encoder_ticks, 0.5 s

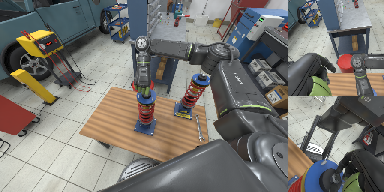R joints 94 35 -94 84 129 -100 -106, 419 -154 1033, 0 0 -100, -92 39 0, 14, tips 18 27 106, 18 67 108, 7 44 74, -10 40 66, -21 39 60. L joints 124 18 -61 84 95 -96 71, 405 -35 1403, -8 -36 -93, -98 20 0, 44, tips 15 -6 124, 15 -87 126, 6 -43 74, -10 -40 66, -22 -39 60. Torso joints 458. Base. Camera 96 -27 1422, 60 -22 -77, -34 -94 0
3117,2450,983,3006,3511,907,847,14,18,27,106,18,67,108,7,44,74,-10,40,66,-21,39,60,3454,2247,1353,3006,3129,960,2861,44,15,-6,124,15,-87,126,6,-43,74,-10,-40,66,-22,-39,60,458,0,0,2048

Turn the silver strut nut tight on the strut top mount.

3117,2450,983,3006,3510,908,847,0,18,35,104,19,56,105,7,44,71,-10,40,63,-21,39,57,3454,2247,1353,3005,3129,960,2861,45,14,-6,125,15,-87,126,6,-43,74,-10,-40,65,-21,-39,60,458,0,0,2048
